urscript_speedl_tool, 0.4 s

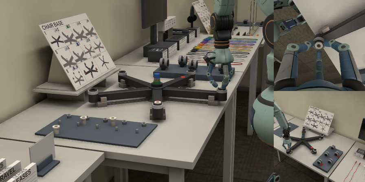R 330 496 1774, 2 100 -4, -18 5 98, 29, tips 0 -24 147, 20 10 146, -19 10 146. Base. Camera 582, -1 28 96, 100 2 0

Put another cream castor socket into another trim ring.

speedl(in_tool([0.000, -0.001, -0.050, 0.00, 0.00, 0.00]), a=5)
rq_move(196)
set_thumb([0.000, 0.000, 0.000])
set_index([0.002, 0.003, 0.000])
set_middle([-0.001, 0.006, 0.003])
set_base([0.000, 0.000, 0.000])
